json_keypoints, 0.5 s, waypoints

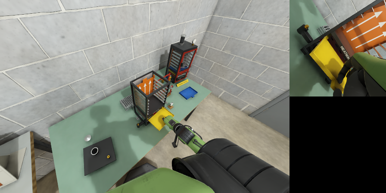R 364 -303 845, 31 -32 -90, 92 35 19, 5, tips 17 32 106, 20 61 109, 7 44 66, -10 38 59. Base. Head -20 49. Camera 123 -27 1516, 61 -23 -76, -35 -94 0
{"arm": {"points": [326.7, -263.9, 952.4, 352.3, -306.9, 842.6, 375.0, -298.1, 847.3], "thumb": [16.9, 32.4, 106.5], "index": [19.6, 60.5, 109.4], "middle": [6.7, 43.8, 66.1], "ring": [-9.9, 37.7, 58.6]}, "base": [0.0, 0.0, 0.000], "head": [-0.353, 0.856]}

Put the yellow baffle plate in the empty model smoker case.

{"arm": {"points": [332.8, -265.4, 950.9, 361.9, -307.7, 842.0, 380.2, -300.7, 846.0], "thumb": [19.6, 48.3, 97.2], "index": [21.2, 43.3, 98.5], "middle": [6.6, 43.9, 66.0], "ring": [-10.0, 38.1, 58.2]}, "head": [-0.354, 0.856]}
